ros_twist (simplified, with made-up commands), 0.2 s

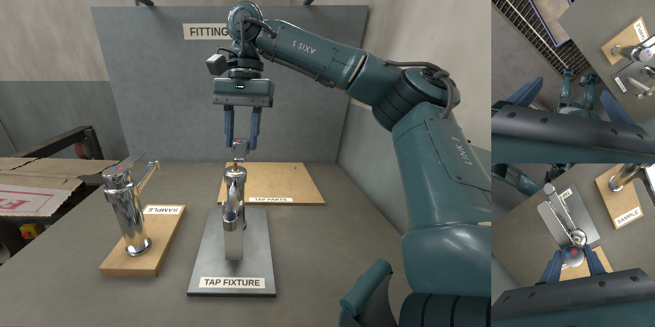R 429 -280 231, -9 14 -99, 81 59 1, 41. L 391 142 336, 0 0 -100, 0 -100 0, 110. Base. Head -36 26. Camera 104 -55 370, 73 -53 -43, -59 -81 0

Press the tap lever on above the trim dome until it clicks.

right_twist: {linear: {x: -0.005, y: 0.056, z: -0.040}, angular: {x: 0.00, y: 0.00, z: 0.00}}
right_gripper: {position: 0.032}
left_twist: {linear: {x: 0.000, y: 0.000, z: 0.000}, angular: {x: 0.00, y: 0.00, z: 0.00}}
left_gripper: {position: 0.110}
cmd_vel: {linear: {x: 0.000, y: 0.000}, angular: {z: 0.00}}
head: {pan: 0.00, tilt: 0.00}
